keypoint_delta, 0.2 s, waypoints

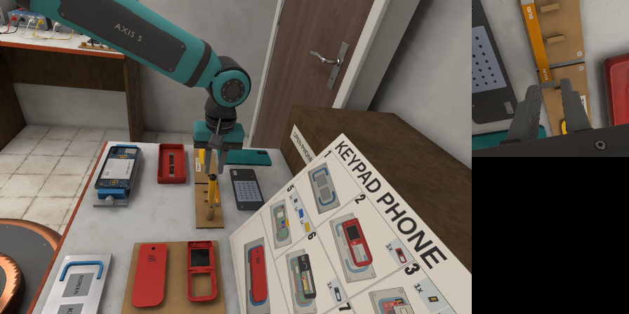R 6 405 518, -1 100 1, -98 0 -18, 23. Camera 450, 9 57 82, 99 -15 0

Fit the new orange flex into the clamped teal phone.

R503500498501500497501500497
